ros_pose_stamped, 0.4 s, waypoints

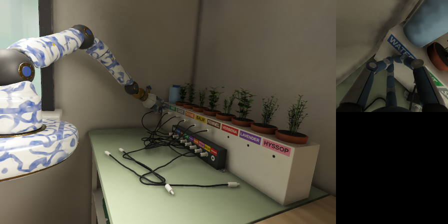R 693 388 135, 83 28 -49, 33 -94 3, 6, tips 0 -5 148, 13 7 147, -12 2 148. Base. Camera 213 -677 321, 44 88 -17, 90 -43 8
pose: {position: {x: 0.6928, y: 0.3882, z: 0.1352}, orientation: {x: -0.849, y: -0.154, z: -0.500, w: 0.073}}
gripper: {position: 0.0056}
thumb: {thumb_x: 0.0000, thumb_y: -0.0054, thumb_z: 0.1479}
index: {index_x: 0.0129, index_y: 0.0074, index_z: 0.1470}
middle: {middle_x: -0.0121, middle_y: 0.0020, middle_z: 0.1484}
base: {forward: 0.0000, left: 0.0000, turn_left: 0.000}

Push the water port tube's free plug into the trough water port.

pose: {position: {x: 0.7064, y: 0.3856, z: 0.1327}, orientation: {x: -0.849, y: -0.151, z: -0.502, w: 0.070}}
gripper: {position: 0.0000}
thumb: {thumb_x: 0.0000, thumb_y: 0.0043, thumb_z: 0.1429}
index: {index_x: 0.0128, index_y: 0.0073, index_z: 0.1470}
middle: {middle_x: 0.0012, middle_y: -0.0001, middle_z: 0.1429}
base: {forward: 0.0002, left: 0.0001, turn_left: 0.000}
